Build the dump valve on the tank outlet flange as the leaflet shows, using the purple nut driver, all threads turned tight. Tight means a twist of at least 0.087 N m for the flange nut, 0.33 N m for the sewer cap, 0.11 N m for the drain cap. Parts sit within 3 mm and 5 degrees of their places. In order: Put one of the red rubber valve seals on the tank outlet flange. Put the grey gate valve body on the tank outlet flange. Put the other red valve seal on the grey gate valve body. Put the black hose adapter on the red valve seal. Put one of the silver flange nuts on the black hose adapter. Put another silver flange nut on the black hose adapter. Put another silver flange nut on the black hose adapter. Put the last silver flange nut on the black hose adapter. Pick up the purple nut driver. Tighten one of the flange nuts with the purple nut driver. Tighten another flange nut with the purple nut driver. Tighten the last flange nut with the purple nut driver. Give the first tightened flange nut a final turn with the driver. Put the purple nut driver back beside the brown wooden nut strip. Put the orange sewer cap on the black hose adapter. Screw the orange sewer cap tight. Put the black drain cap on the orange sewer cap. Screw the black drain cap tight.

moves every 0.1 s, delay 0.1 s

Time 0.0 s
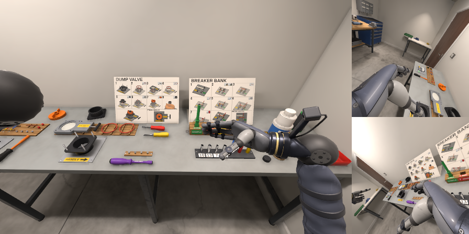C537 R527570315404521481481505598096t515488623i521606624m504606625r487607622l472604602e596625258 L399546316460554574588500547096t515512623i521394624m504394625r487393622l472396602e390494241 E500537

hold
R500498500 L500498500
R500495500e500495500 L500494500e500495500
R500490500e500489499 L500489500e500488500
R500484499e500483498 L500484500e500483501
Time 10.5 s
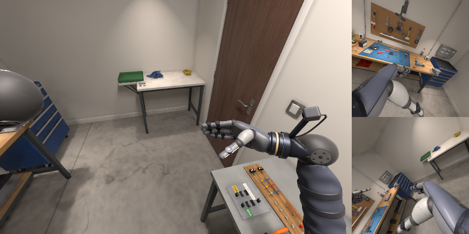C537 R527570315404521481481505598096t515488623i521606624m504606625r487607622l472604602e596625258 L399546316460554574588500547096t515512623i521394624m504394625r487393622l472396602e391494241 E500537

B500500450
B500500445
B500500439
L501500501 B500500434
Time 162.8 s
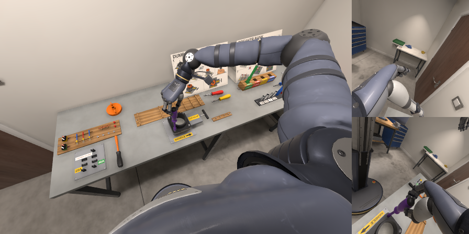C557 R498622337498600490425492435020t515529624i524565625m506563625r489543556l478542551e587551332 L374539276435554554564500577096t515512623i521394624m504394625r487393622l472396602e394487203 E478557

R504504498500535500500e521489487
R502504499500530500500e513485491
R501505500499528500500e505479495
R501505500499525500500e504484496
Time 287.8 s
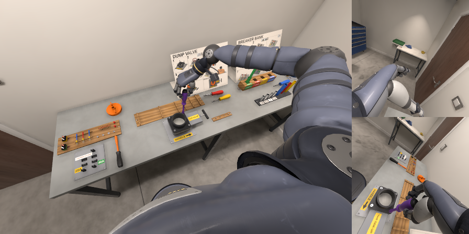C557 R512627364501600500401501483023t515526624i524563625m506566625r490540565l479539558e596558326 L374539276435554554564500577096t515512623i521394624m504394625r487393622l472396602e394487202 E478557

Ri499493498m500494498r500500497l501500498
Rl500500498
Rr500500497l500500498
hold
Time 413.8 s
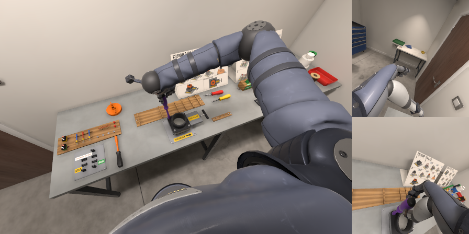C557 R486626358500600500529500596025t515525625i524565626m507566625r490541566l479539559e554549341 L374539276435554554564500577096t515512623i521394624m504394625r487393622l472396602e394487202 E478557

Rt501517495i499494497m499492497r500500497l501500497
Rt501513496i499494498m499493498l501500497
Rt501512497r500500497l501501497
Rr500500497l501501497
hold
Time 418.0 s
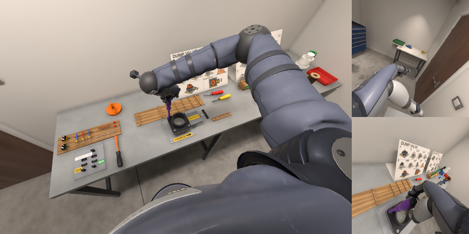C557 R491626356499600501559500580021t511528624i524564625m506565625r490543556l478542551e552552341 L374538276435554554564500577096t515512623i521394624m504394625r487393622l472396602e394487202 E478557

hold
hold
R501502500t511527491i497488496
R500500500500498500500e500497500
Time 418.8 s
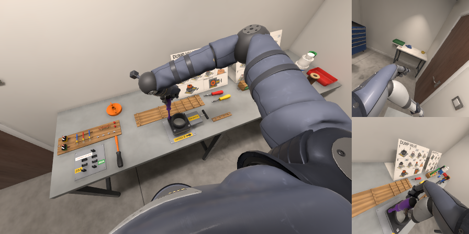C557 R492627356500600500557500582021t515528624i524565625m506564625r490543556l478542551e553551340 L374539276435554554564500577096t515512623i521394624m504394625r487393622l472396602e395487202 E478557

R500486500
R499480500501488501500t504525491
R500479499500467500500t502524491m500490495
R502480497500451500500t500523492i498487495m500492496e546478492
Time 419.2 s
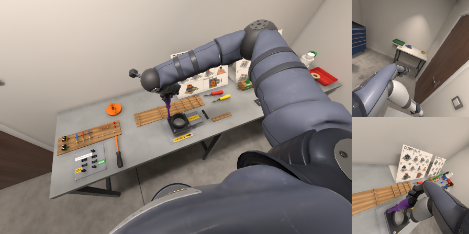C557 R492622356499600501546500589021t520528625i524566625m505562625r490543556l478542551e556548340 L374539276435554554564500577096t515512623i521394624m504394625r487393622l472396602e394487202 E478557

R505480495500445500500t499526491i498485495m500491496e554479487
R508484488499444500500t499527490m500490496e558487482
R510492478499444500500e557494479
R511498472500446501500t500527490m501489495e551497477
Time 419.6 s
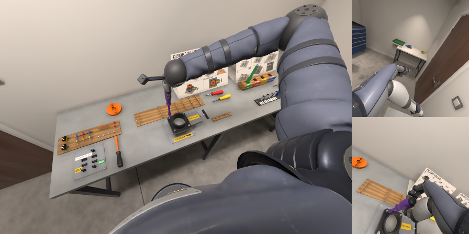C557 R493613354500600500472500596021t518528624i524566625m505563625r490543556l478542551e577540335 L374538276435554554564500577096t515512623i521394624m504394625r487393622l472396602e394487202 E478557

R510500472500451501500e540495479
R509501474499455500500e524489484
R507501480499461500500e514486489
R505502485499467501500e505488494
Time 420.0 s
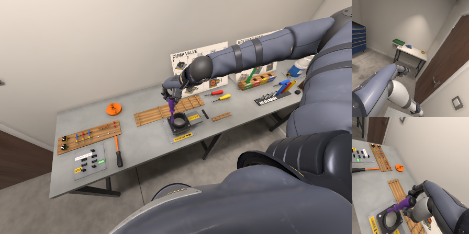C557 R497613344500600500419500559021t518528624i524566625m506563625r490543556l478542551e593537327 L374538276435554554564500577096t515512623i521394624m504394625r487393622l472396602e394487202 E478557

R505504487499470501500t499527490e505498496
R504505490500470500500e506514499
R502507494500468500500e503528503
R501509497499467500500e498533506
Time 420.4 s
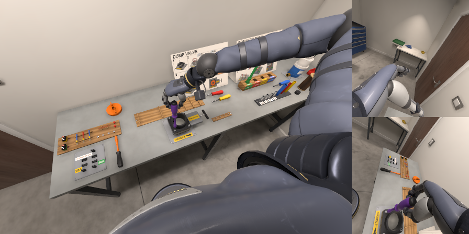C557 R499614337500600500400500508021t516528624i524565625m506564625r490543556l478542551e597537325 L374539276435554554564500577096t515512623i521394624m504394625r487393622l472396602e394487202 E478557

R500510499499466500500e493534508
R499510499500458500500e482530512 Le500500501
R499509499500452501500e472521516
R498505499499466501500
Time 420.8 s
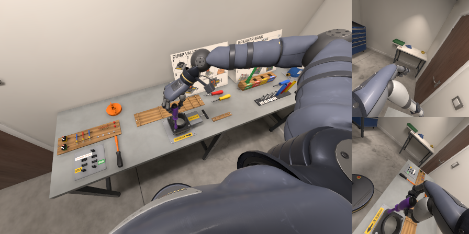C557 R499618336501600500410501457021t515529624i524565625m507564625r490543556l478542551e593550329 L374539276435554554564500577096t515512623i521394624m504394625r487393622l472396602e394487202 E478557

R498502500500486500500
hold
R502500499500500500500
hold
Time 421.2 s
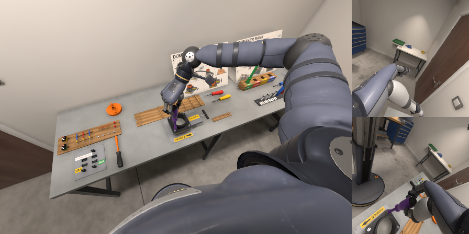C557 R499620336500600499427500431021t515529624i524565625m507564625r490543556l478542551e587553332 L374539276435554554564500577096t515512623i521394624m504394625r487393622l472396602e395487202 E478557

hold
hold
hold
hold
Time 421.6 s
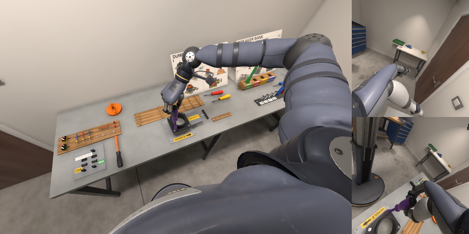C557 R499620336500600499427499431021t515529624i524565625m507564625r490543556l478542551e587553332 L374539276435554554564500577096t515512623i521394624m504394625r487393622l472396602e394487202 E478557

R500499500
hold
hold
hold
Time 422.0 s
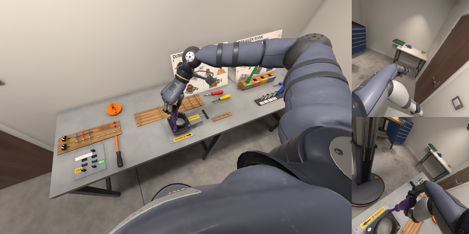C557 R499620336500600499427500431021t515529624i524565625m507564625r490543556l478542551e587553332 L374539276435554554564500577096t515512623i521394624m504394625r487393622l472396602e394487203 E478557

hold
R499503500500500501500
R499505499500500502500
R500506499500500502500
R501506500
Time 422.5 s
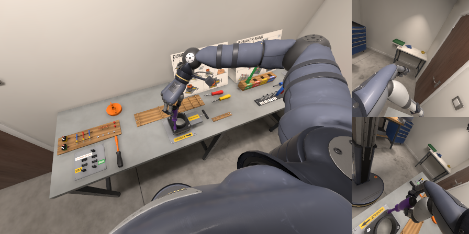C557 R499621336499600499427499431021t515529624i524565625m507564625r490543556l478542551e587554332 L374539276435554554564500577096t515512623i521394624m504394625r487393622l472396602e394487202 E478557

R500507500
R500507500
R500507500
R500507500
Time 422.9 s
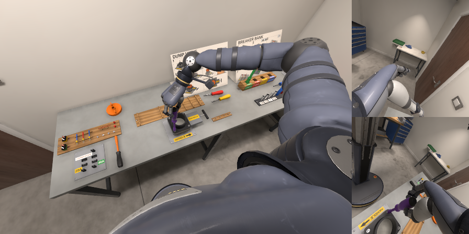C557 R499624336498600499427498431021t515529624i524565625m507564625r490543556l478542551e587556332 L374539276435554554564500577096t515512623i521394624m504394625r487393622l472396602e394487202 E478557

R500505500
hold
hold
hold
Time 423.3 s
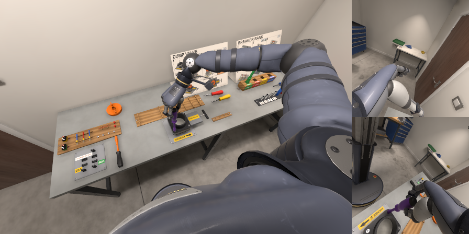C557 R499625336498600499427498432021t515529624i524565625m507564625r490543556l478542551e587556332 L374539276435554554564500577096t515512623i521394624m504394625r487393622l472396602e394487203 E478557

R501504500499508500500t503526491i497484495
R501505500499515500500
R502505499500518500500
R502504499500519500500e511495494
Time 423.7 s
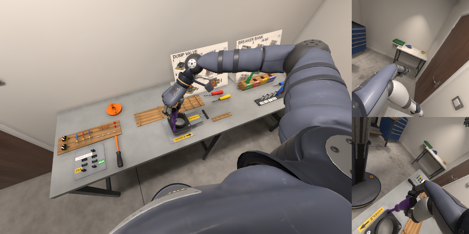C557 R499625336497600499422497437021t514529624i524565625m507564625r490543556l478542551e589556331 L374539276435554554564500577096t515512623i521394624m504394625r487393622l472396602e395487203 E478557

R502505500499520500500
R501505501500518499500
R501505500500511499500
hold
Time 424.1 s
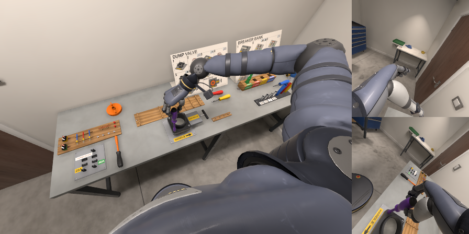C557 R499626337497600500407498463021t514528624i524565625m507564625r490543556l478542551e593554329 L374539276435554554564500577096t515512623i521394624m504394625r487393622l472396602e394487203 E478557

hold
hold
R501505500499508500500
R501505500499516500500
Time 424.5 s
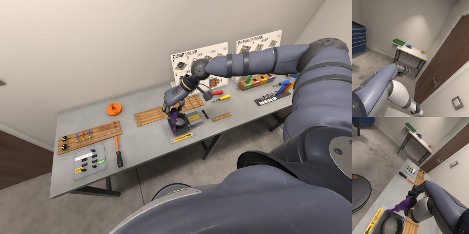C557 R499626337497600500406498467021t514528624i524565625m507564625r490543556l478542551e594554328 L374539276435554554564500577096t515512623i521394624m504394625r487393622l472396602e394487203 E478557

R502505499500519500500
R502505499500519499500
R501505499500519499500e504493498
R501505499500518500500e503495499
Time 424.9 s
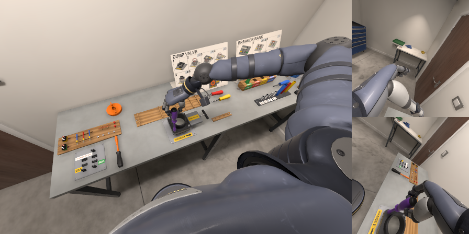C557 R499626337497600501401497488021t514528624i524565625m507564625r490543556l478542551e597552326 L374539276435554554564500577096t515512623i521394624m504394625r487393622l472396602e394487203 E478557

R501505500499512500500
Rt505526490i497485494
hold
hold
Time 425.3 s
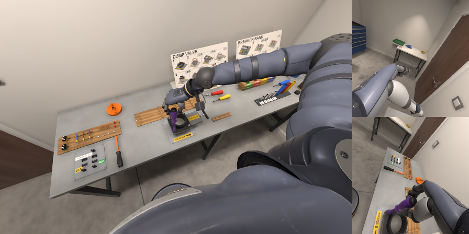C557 R499625336497600501400497508021t514528624i524565625m507564625r490543556l478542551e598550326 L374539276435554554564500577096t515512623i521394624m504394625r487393622l472396602e394487203 E478557

R502505500500508500500
R502505499500515500500
R502504499500519499500
R501505500500519499500
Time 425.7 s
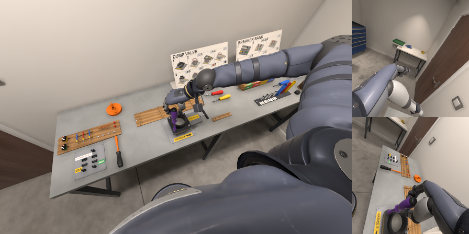C557 R499626336497600501401497516021t514528624i524565625m507564625r490543556l478542551e599551325 L374539276435554554564500577096t515512623i521394624m504394625r487393622l472396602e394487203 E478557

R501504500500519500500
R501504500499518500500
R501504501500512500500
hold
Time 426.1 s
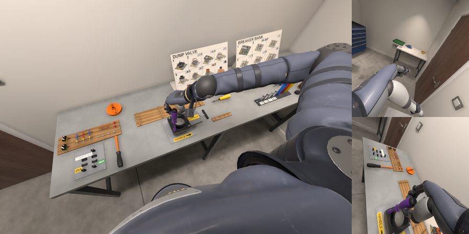C557 R499627336498600501410498544021t515528624i523565625m507564625r490543556l478542551e599555324 L374539276435554554564500577096t515512623i521394624m504394625r487393622l472396602e394487203 E478557

R500500499500501500500
hold
R499500500500502500500
R499500501500509500500
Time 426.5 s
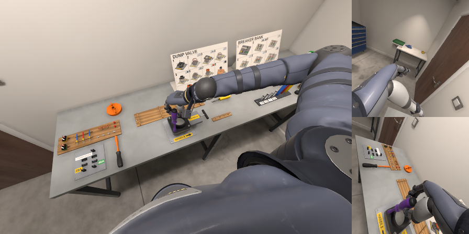C557 R499627336498600502412498548021t515528624i523565625m507564625r490543556l478542551e599556324 L374539276435554554564500577096t515512623i521394624m504394625r487393622l472396602e394487203 E478557

R500500500500516500500
R500500499500520500500
R500500500500520500500e491506506
R500500500500513500500
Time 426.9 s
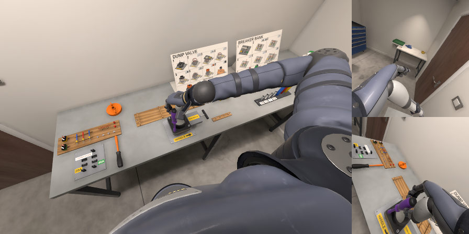C557 R499627336499600502424498564021t515528624i523565625m507564625r490543556l478542551e597559325 L374539276435554554564500577096t515512623i521394624m504394625r487393622l472396602e394487202 E478557

R500500500501505500500
R500500500
hold
hold
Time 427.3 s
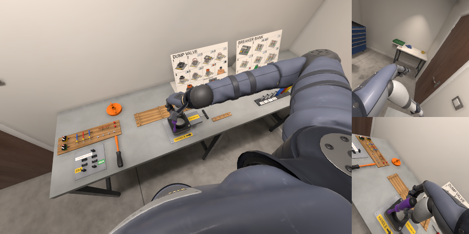C557 R499627336499600502432497573021t515528624i523565625m507564625r490543556l478542551e596560326 L374539276435554554564500577096t515512623i521394624m504394625r487393622l472396602e394487203 E478557

hold
R500500500500509500500
R500500500500517500500
R499500499500521500500
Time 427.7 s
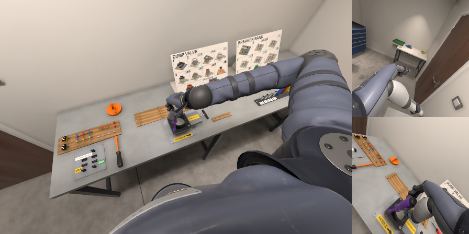C557 R499627336499600502435498576021t515528624i523565625m507564625r490543556l478542551e595561327 L374539276435554554564500577096t515512623i521394624m504394625r487393622l472396602e394487203 E478557

R500500500500520500500
R500500500500513500500
hold
hold
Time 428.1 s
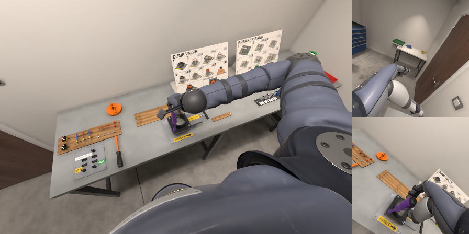C557 R499627336499600502457498590021t514528624i523565625m507564625r490543556l478542551e589564330 L374539276435554554564500577096t515512623i521394624m504394625r487393622l472396602e395487202 E478557

hold
hold
R500500500500509500500e490502504
R499500500500518500500
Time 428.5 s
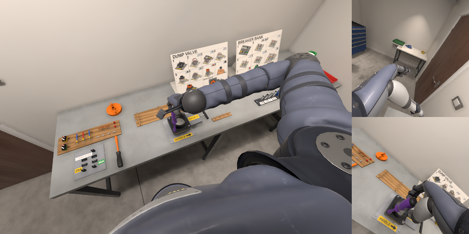C557 R499627336500600502458498591021t514528624i523565625m507564625r490543556l478542551e588564330 L374539276435554554564500577096t515512623i521394624m504394625r487393622l472396602e394487203 E478557

R499500499500521500500
R499500499500520500500
R500500500500513500500t507527491
hold
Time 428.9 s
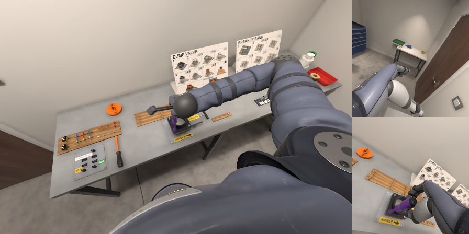C557 R499627336500600502483498599021t513528624i523564625m507564625r490543556l478542551e581568333 L374539276435554554564500577096t515512623i521394624m504394625r487393622l472396602e394487203 E478557

hold
hold
hold
hold
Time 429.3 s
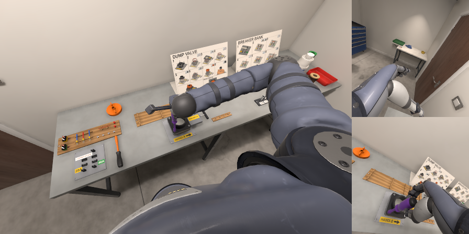C557 R499627336500600502487498599021t514528624i523565625m507564625r490543556l478542551e580569333 L374539276435554554564500577096t515512623i521394624m504394625r487393622l472396602e394487203 E478557

hold
R500500500500505500500e493500502
R500500500500510500500e488501504
R500500500501512500500
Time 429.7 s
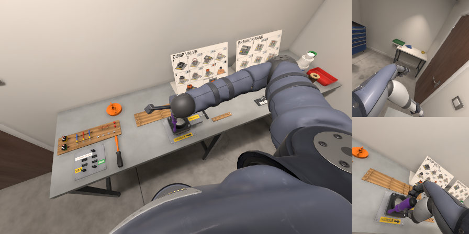C557 R499627336500600502490498599021t514528624i523564625m507564625r490543556l478542551e579568333 L374539276435554554564500577096t515512623i521394624m504394625r487393622l472396602e394487203 E478557

R500500500501512500500
hold
R500500500500503500500t508527491m499487495
hold
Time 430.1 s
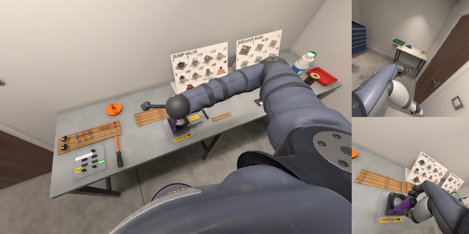C557 R499627336500600503504497600021t513528624i523564624m507564625r490543556l478542551e575570334 L374539276435554554564500577096t515512623i521394624m504394625r487393622l472396602e395487203 E478557

hold
hold
R500500500500505500500
R500500500500510500500
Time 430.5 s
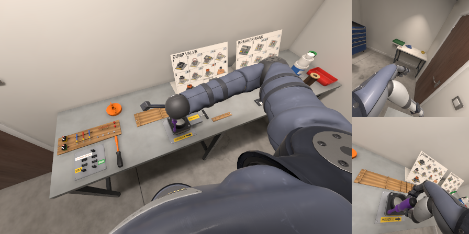C557 R499627336500600502505498600021t513528624i523564625m506564625r490543556l478542551e574570335 L374539276435554554564500577096t515512623i521394624m504394625r487393622l472396602e394487203 E478557

R499500500500512500500
R500500500500512500500t509527490
hold
R500500500500503500500
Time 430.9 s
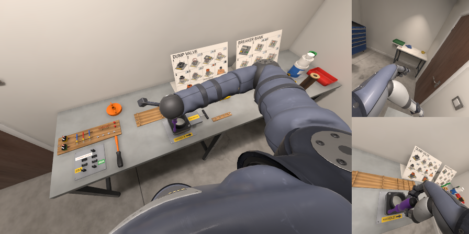C557 R499627336501600502521498598021t514528624i523564625m506564625r490543556l478542551e570573335 L374539276435554554564500577096t515512623i521394624m504394625r487393622l472396602e394487203 E478557

hold
hold
R500500500500509500500e489493504
R500500500500518500500e479488507
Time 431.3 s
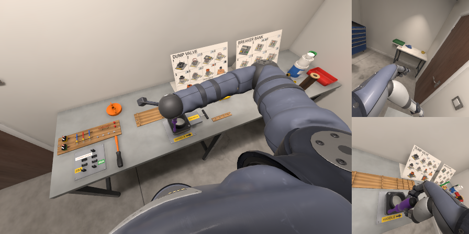C557 R499627336501600502523498597021t514528624i523564625m506564625r490543556l478542551e570573335 L374539276435554554564500577096t515512623i521394624m504394625r487393622l472396602e394487203 E478557

R499500500500522499500e476487508
R499500500500520499500e478488506
R500500500501513500500
Rt512527491
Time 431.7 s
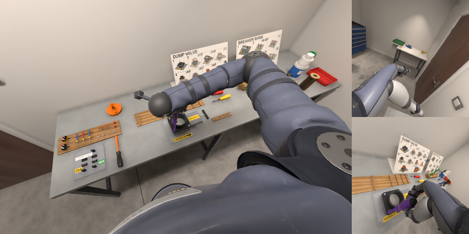C557 R499627336502600502549498587021t511528624i524564624m506565625r490543556l478542551e561568338 L374539276435554554564500577096t515512623i521394624m504394625r487393622l472396602e395487203 E478557

hold
hold
Rt514527490
hold
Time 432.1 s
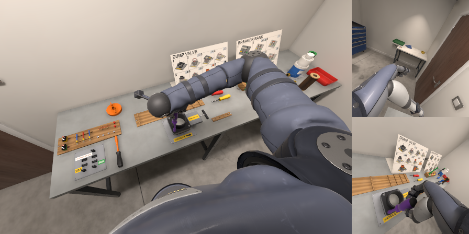C557 R499627336501600502550497586021t511528624i524564624m506565625r490543556l478542551e560568338 L374539276435554554564500577096t515512623i521394624m504394625r487393622l472396602e394487203 E478557

R499500500500505500500e495498501
R500500500500513500500e489492503
R500500500500514500500e487491503
hold
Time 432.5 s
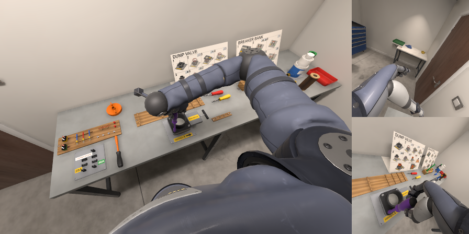C557 R499627336501600502557498582021t512528624i524564624m506565625r490543556l478542551e558566339 L374539276435554554564500577096t515512623i521394624m504394625r487393622l472396602e394487203 E478557

hold
Rt513528490
hold
hold
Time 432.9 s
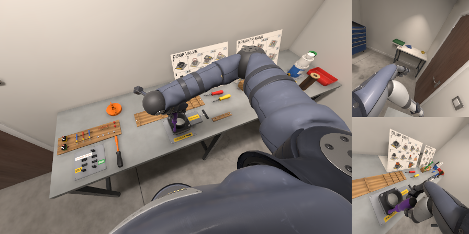C557 R499626336502600502562498579021t513528624i524564624m506564625r490543556l478542551e557565339 L374539276435554554564500577096t515512623i521394624m504394625r487393622l472396602e394487202 E478557

hold
R500501500
hold
hold
R501500500500509500500e494496501
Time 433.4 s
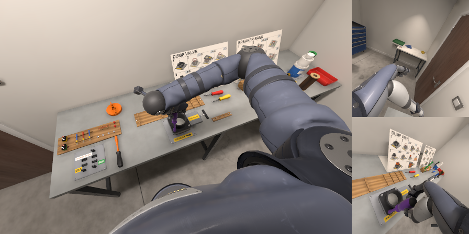C557 R499626336502600502562498579021t514528624i524564624m506564625r490543556l478542551e557565339 L374539276435554554564500577096t515512623i521394624m504394625r487393622l472396602e394487203 E478557

R501500500500516500500e487493501
R499500500500512499500
hold
R500500500
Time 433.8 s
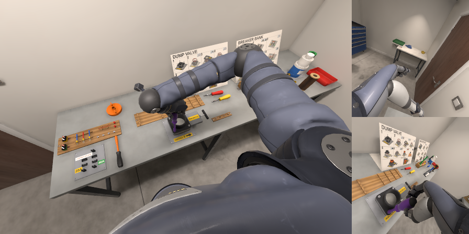C557 R499627335503600501572497569021t514528624i524564624m506564625r490543556l478542551e554563339 L374539276435554554564500577096t515512623i521394624m504394625r487393622l472396602e394487203 E478557

Rt513528490i497485495
R501501500t511521493i498488496m499490496
Rt504507499i499496499m500496499
Rt500499500i500501500m500501500
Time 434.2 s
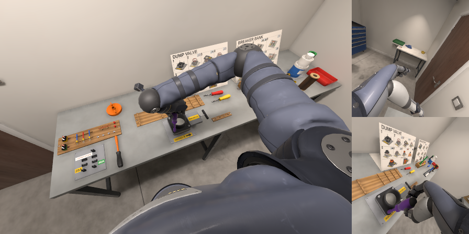C557 R499627335502600501572497569021t514528624i524564625m506564625r490543556l478542551e553563340 L374539276435554554564500577096t515512623i521394624m504394625r487393622l472396602e394487203 E478557

Rt500498500i500502500m500502500
Rt501498500i500503500m500503500
Rt501499500
Rm500501500
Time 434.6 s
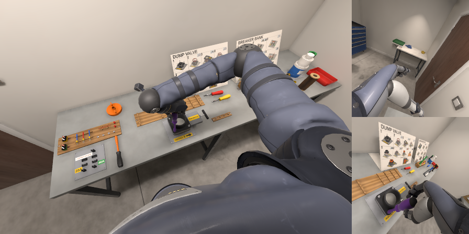C557 R499627335503600501573497569027t514525624i524567625m506567625r490543556l478542551e554563339 L374539276435554554564500577096t515512623i521394624m504394625r487393622l472396602e394487203 E478557

Rt500499500r500500501l500500501
Ri500499500r500500503l500499504
Rt501500500r500499504l500499503
Rt501501500i500500501r500498506l501498505
hold
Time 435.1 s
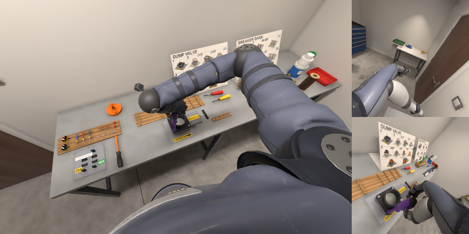C557 R499627335503600501573497569028t514524624i524567625m506568625r490542560l478541554e554563339 L374539276435554554564500577096t515512623i521394624m504394625r487393622l472396602e394487203 E478557

Rr500499503
Rt500505500i500495500m500496500r500499503l500500503
Ri500494500m500495500
Rt500501500i500498500m500495500
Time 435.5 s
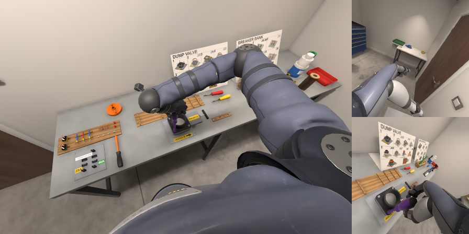C557 R499627335503600501573497569025t515526625i524566626m506566626r490540565l478539559e553563339 L374539276435554554564500577096t515512623i521394624m504394625r487393622l472396602e394487203 E478557

Rt501507498i499497499m500498499
Rt502516495i498493497m500495497r500501498l501500498
Rt503524492i498489496m500492495r500500497
Rt503524492i498488496m500490495r500500497l501500497
